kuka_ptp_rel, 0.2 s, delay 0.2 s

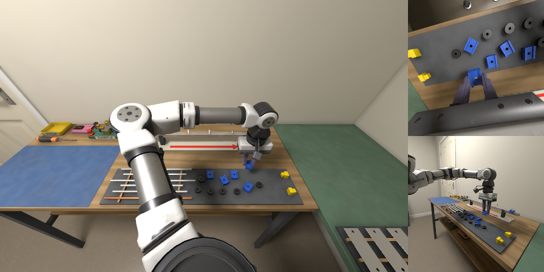R joints -35 104 88 118 76 85 98, 626 -179 893, 0 0 -100, 1 100 0, 26. Torso joints 570. Base. Head 0 42. Camera 254 0 1368, 74 0 -67, 0 -100 0

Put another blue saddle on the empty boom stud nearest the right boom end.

PTP_REL {A1 2.39, A2 -0.27, A3 0.82, A4 -10.50, A5 0.58, A6 2.44, A7 7.87}
GRIP(17.0)
